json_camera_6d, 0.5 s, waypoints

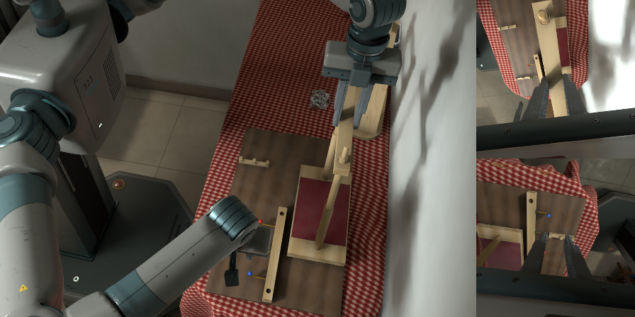R 3 202 1042, 5 37 93, -98 -15 12, 33. L 215 -77 953, -1 65 76, 98 16 -12, 27. Base. Camera 1113, 0 -59 -80
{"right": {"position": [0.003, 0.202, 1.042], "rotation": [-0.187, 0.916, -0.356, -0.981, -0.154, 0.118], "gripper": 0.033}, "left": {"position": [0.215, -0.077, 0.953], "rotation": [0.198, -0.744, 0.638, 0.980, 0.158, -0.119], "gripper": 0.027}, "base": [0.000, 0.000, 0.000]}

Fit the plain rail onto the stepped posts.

{"right": {"position": [0.003, 0.202, 1.042], "rotation": [-0.187, 0.915, -0.356, -0.981, -0.155, 0.117], "gripper": 0.033}, "left": {"position": [0.215, -0.015, 1.037], "rotation": [0.199, -0.745, 0.637, 0.980, 0.161, -0.118], "gripper": 0.017}, "base": [0.000, 0.000, 0.000]}
